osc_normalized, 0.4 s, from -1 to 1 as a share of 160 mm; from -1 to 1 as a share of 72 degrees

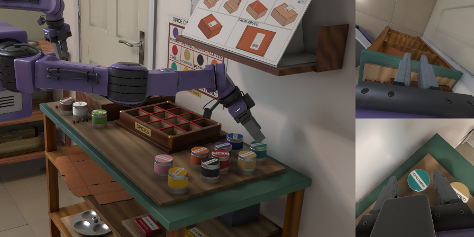R 670 -516 941, 49 -41 -77, -62 -78 1, 68. L 479 395 1004, 19 7 -98, 98 8 20, 18. Base. Camera -349 -1414 1466, 59 73 -35, 79 -61 5

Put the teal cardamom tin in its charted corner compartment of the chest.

[0.005, -0.019, -0.015, 0.003, 0.000, -0.005, -0.45, 0.000, 0.000, 0.000, 0.000, 0.000, 0.000, 0.62, 0.000, 0.000, 0.000]
